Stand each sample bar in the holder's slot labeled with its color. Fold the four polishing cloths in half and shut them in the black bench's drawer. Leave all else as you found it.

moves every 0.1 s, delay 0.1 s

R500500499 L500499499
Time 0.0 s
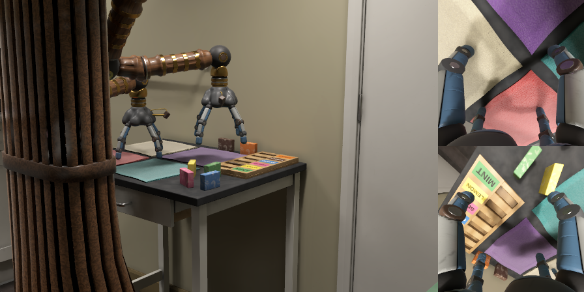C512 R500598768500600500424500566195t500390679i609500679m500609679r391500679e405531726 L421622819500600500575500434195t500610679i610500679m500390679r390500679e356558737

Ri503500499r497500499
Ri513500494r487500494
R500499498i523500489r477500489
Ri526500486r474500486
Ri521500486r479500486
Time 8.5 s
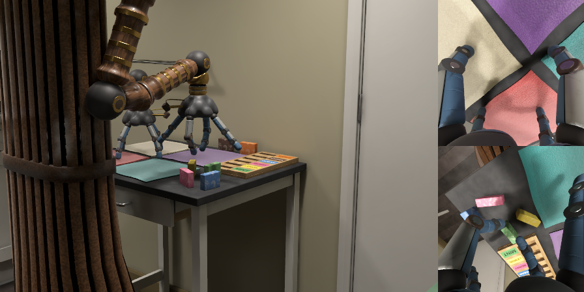C512 R482600727500600501544500590042t500468679i645500659m500530678r355500659e422550645 L421622819500600500575500434195t500610679i610500679m500390679r390500679e357558737

R494501485500512500500e490492488
R493500485500513500500e491492487
R493501485500513500500e490492488
R493501485500512500500e491492487
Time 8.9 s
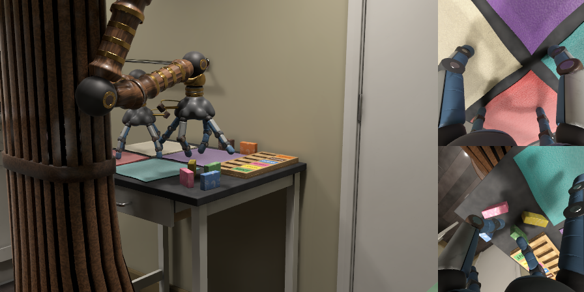C512 R479601721500600501561500579044t500468679i645500659m500531679r355500659e417547640 L421622819500600500575500434195t500610679i610500679m500390679r390500679e357558737

R493500486500512500500e490491488
R493500486500512500500e492491488
R495501487500512500500e491491490
R495501487500510500500e489491493
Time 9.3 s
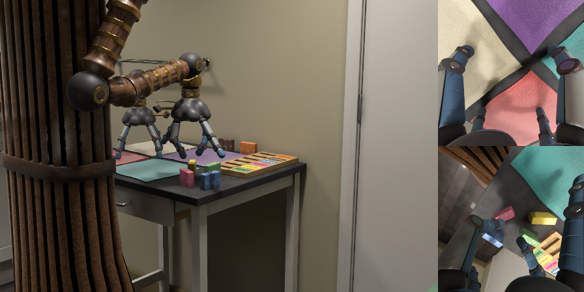C512 R476601715500600501575500567044t500468679i645500659m500531679r355500659e412543634 L421622819500600500575500434195t500610679i610500679m500390679r390500679e357558737

R495500489500509500500e493493491
R495500490500508500500e495494492
R496501491499507500500e493494495
R497501492499506500500e495494494
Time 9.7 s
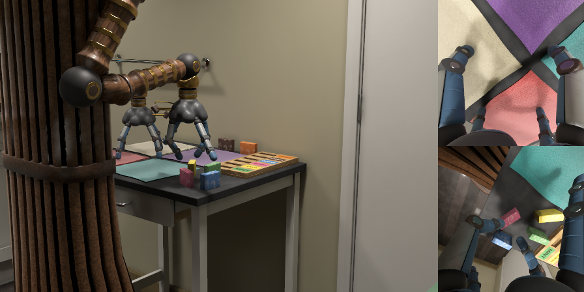C512 R474602710500600501583500556044t500468679i645500659m500531679r355500659e409539630 L421622819500600500575500434195t500610679i610500679m500390679r390500679e357558737

R497500494500505500500e499495492
R498500495500504500500e498497494
R498500495500503500500e496498497
R499500497500502500500
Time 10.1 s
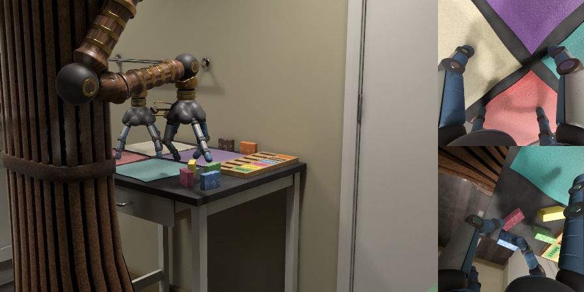C512 R473602708500600500587500550044t500468679i645500659m500531679r355500659e407537628 L421622819500600500575500434195t500610679i610500679m500390679r390500679e357558737

hold
hold
hold
R499508500500501500500
R499518501500503500500
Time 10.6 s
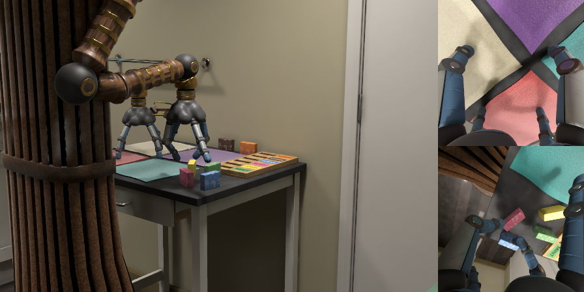C512 R473602708500600500587500549044t500468679i645500659m500531679r355500659e407537628 L421622819500600500575500434195t500610679i610500679m500390679r390500679e357558737

R499524501500504500500
R499526501500504499500
R498524501501503499500e504500496
R498520501501503500500e506501495
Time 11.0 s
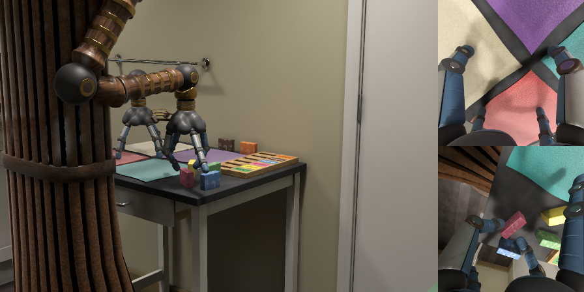C512 R473612708500600500590500544044t500468679i645500659m500531679r355500659e406537629 L421622819500600500575500434195t500610679i610500679m500390679r390500679e357558737

R499511500
hold
hold
Rt500503500m500497500
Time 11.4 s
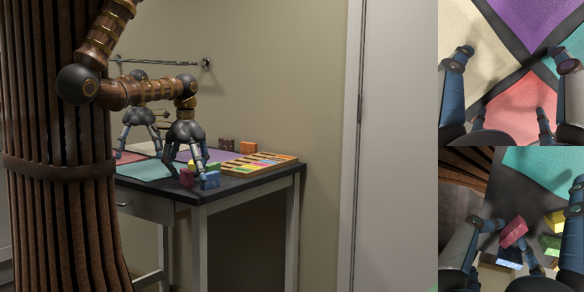C512 R472617709500600500591500542044t500468679i645500659m500531679r355500659e407538628 L421622819500600500575500434195t500610679i610500679m500390679r390500679e357558737

Rt500509500m500492500
Rt500512500m500488500
Rt500512500m500488500
Rt500504499m500496499
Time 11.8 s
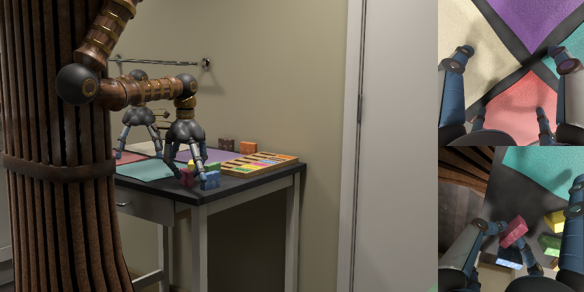C512 R472617709500600500591500542025t500478679i645500659m500523679r355500659e407537628 L421622819500600500575500434195t500610679i610500679m500390679r390500679e357558737

Rt500503497i500500499m500494496r500500499
Rt500508494i497500503m500486491r503500503
Rt500514491i493500505m500479487r507500505
Rt500513493i492500506m500481489r508500506
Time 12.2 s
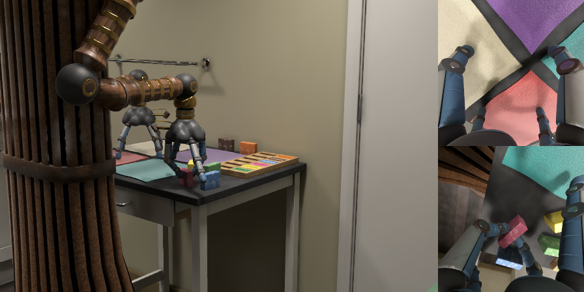C512 R472617709500600500591500542017t500482677i641500662m500518677r359500662e407537628 L421622819500600500575500434195t500610679i610500679m500390679r390500679e357558737

Rt500513493i492500506r508500506
Ri492500505r508500505
Ri492500505r508500505
Ri492500505r508500505
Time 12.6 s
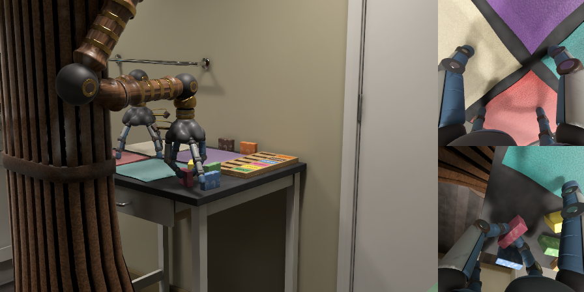C512 R472617709500600500591500542016t500482677i630500670m500518677r370500670e407537628 L421622819500600500575500434195t500610679i610500679m500390679r390500679e357558737

Ri492500505r508500505
Ri493500504r507500504
R500499499
R500495499
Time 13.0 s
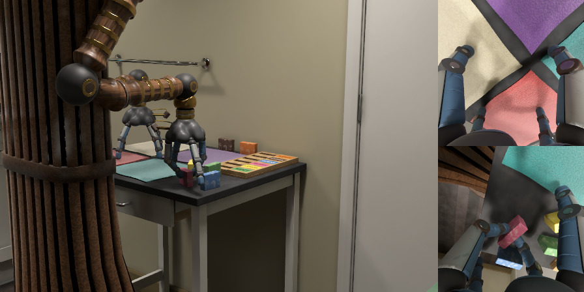C512 R472617709500600500591500542016t500482677i621500675m500518677r379500675e407537628 L421622819500600500575500434195t500610679i610500679m500390679r390500679e357558737

R500489500500499500500i498500501r502500501
R500482500
R500475499500499500500
R499469499500498500500
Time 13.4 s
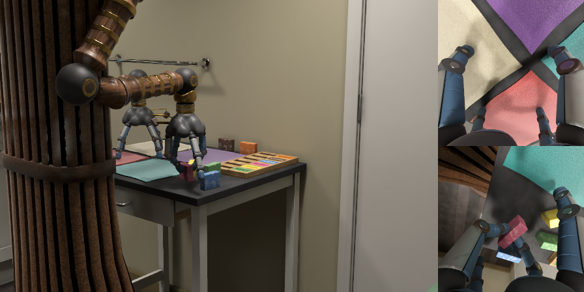C512 R473611709500600501591500543016t500482677i620500676m500518677r380500676e407537628 L421622819500600500575500434195t500610679i610500679m500390679r390500679e357558737

R501467501500497500500
R507472508500496500500
R513480517499496500500
R520489526499495500500
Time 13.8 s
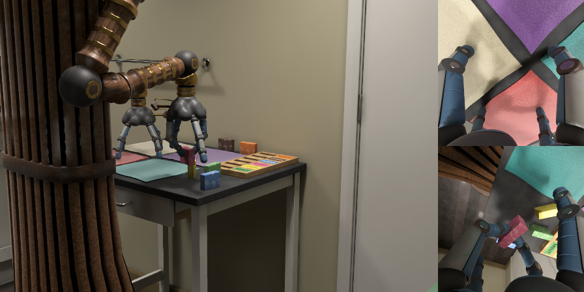C512 R474598711500600501588499547016t500482677i619500676m500518677r381500676e409539628 L421622819500600500575500434195t500610679i610500679m500390679r390500679e357558737

R524497532500493501500
R526500534500493501500
R526500534500493500500
R525499534500493500500
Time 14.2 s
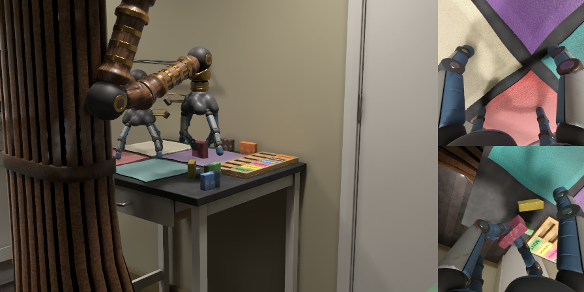C512 R485597725500600500583500555016t500482677i619500676m500518677r381500676e423550642 L421622819500600500575500434195t500610679i610500679m500390679r390500679e357558737

R525499533501493500500
R525499533501493500500
R525499533501493500500
R525499533500493500500
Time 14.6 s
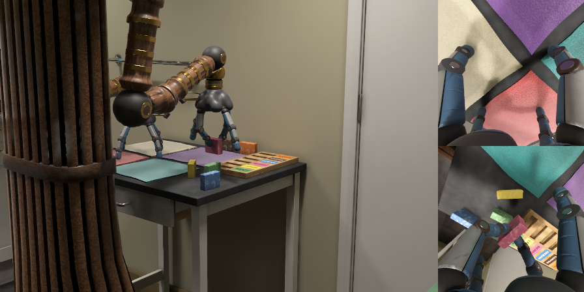C512 R496597740499600500577500564016t500482677i619500676m500518677r381500676e438557656 L421622819500600500575500434195t500610679i610500679m500390679r390500679e357558737

R526499533500493499500
R525499533501493499500
R525499533501493500500
R525501532501495500500
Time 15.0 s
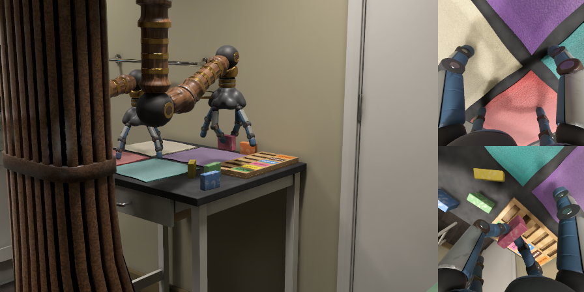C512 R507597755500600500569500572016t500482677i619500676m500518677r381500676e452559671 L421622819500600500575500434195t500610679i610500679m500390679r390500679e357558737

R525503531501496499500
R523508528
R519512523
R512516514501500500500
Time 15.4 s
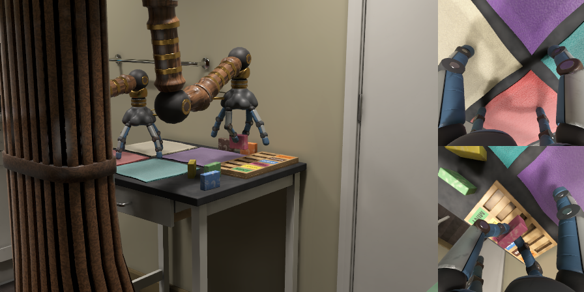C512 R518600769500600500565500576016t500482677i619500676m500518677r381500676e464559683 L421622819500600500575500434195t500610679i610500679m500390679r390500679e356558737

R506518506
R502516501
R499512499
R499506498
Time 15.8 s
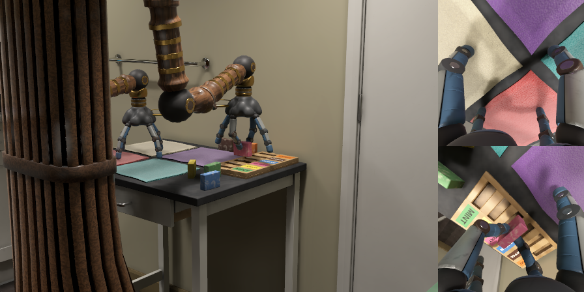C512 R521607772499600500565500576016t500482677i619500676m500518677r381500676e467558686 L421622819500600500575500434195t500610679i610500679m500390679r390500679e356558737

hold
R500499499
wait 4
R499498499
hold
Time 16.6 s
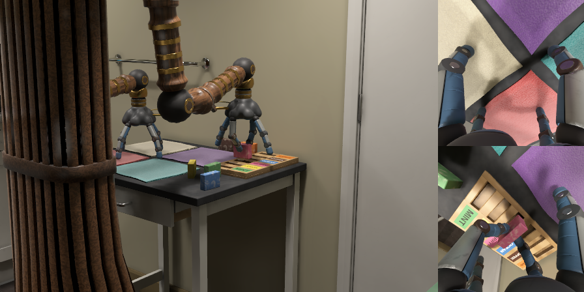C512 R521608771500600500565500576016t500482677i619500676m500518677r381500676e466558685 L421622819500600500575500434195t500610679i610500679m500390679r390500679e356558737

R499499499
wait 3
R500500500
R499502500500501500500
R499503500t500513492i498500500m500483490r502500500
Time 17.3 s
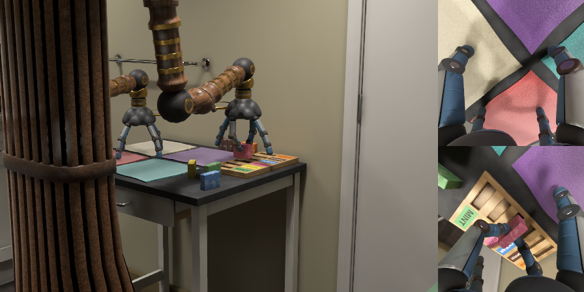C512 R521609771500600500566500576016t500482677i619500676m500518677r381500676e466558685 L421622819500600500575500434195t500610679i610500679m500390679r390500679e356558737

R499503500500501500500
R500504500i498500501r502500501
R500505499
R500504499
